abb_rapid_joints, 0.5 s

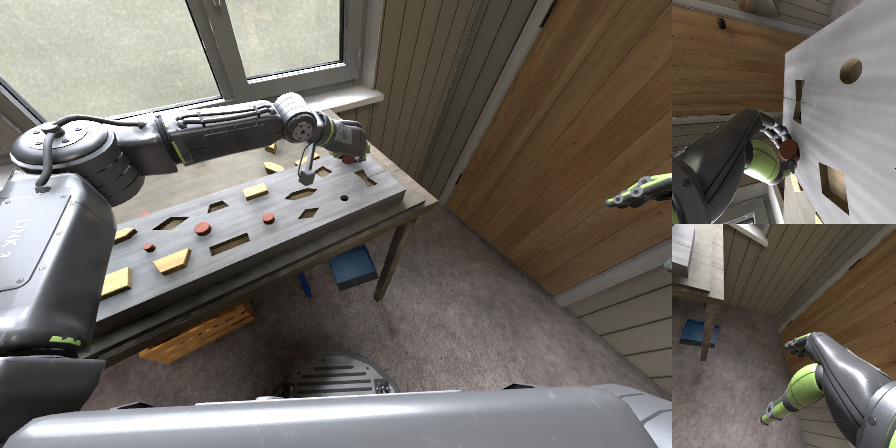R joints 115 113 -75 126 -90 91 -158, 279 -471 160, 1 0 -100, 99 -16 1, 96, tips 15 -12 123, 21 106 124, 4 106 125, -13 107 122, -28 104 102. L joints 96 19 -97 81 83 -33 -38, 611 -59 73, 66 -4 -75, 6 100 0, 25, tips 15 -27 124, 24 -69 126, 6 -65 125, -10 -40 62, -21 -40 56. Torso joints 242. Base. Head -2 51. Camera 96 -5 425, 63 -2 -78, -4 -100 0
T_ROB_R: MoveAbsJ [114.5,113.1,-75.1,126.5,-89.5,91.0,-158.5], vmax, fine, tool0;
T_ROB_R: g_MoveTo 96.0;
T_ROB_R: Set_thumb [14.9,-12.1,123.1];
T_ROB_R: Set_index [21.1,105.7,124.2];
T_ROB_R: Set_middle [4.0,106.3,125.3];
T_ROB_R: Set_ring [-12.5,106.7,121.6];
T_ROB_R: Set_little [-28.1,104.4,102.2];
T_ROB_L: MoveAbsJ [96.0,19.0,-97.4,81.4,82.5,-33.3,-38.1], vmax, fine, tool0;
T_ROB_L: g_MoveTo 25.4;
T_ROB_L: Set_thumb [15.0,-26.6,123.8];
T_ROB_L: Set_index [23.6,-68.6,125.5];
T_ROB_L: Set_middle [5.6,-65.3,124.6];
T_ROB_L: Set_ring [-9.9,-40.3,62.1];
T_ROB_L: Set_little [-21.2,-39.7,56.3];
Set_torso [242.1];
Set_base [0.0,0.0,0.0];
Set_head [-2.3,51.2];

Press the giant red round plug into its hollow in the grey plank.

T_ROB_L: MoveAbsJ [95.8,17.7,-96.0,78.2,88.2,-36.4,-42.6], vmax, fine, tool0;
T_ROB_L: g_MoveTo 10.7;
T_ROB_L: Set_thumb [18.1,-53.1,115.1];
T_ROB_L: Set_index [21.7,-51.7,120.3];
T_ROB_L: Set_middle [5.7,-52.5,119.4];
T_ROB_L: Set_ring [-9.8,-41.4,56.6];
T_ROB_L: Set_little [-20.9,-40.5,52.1];
Set_base [-0.1,-0.1,0.0];
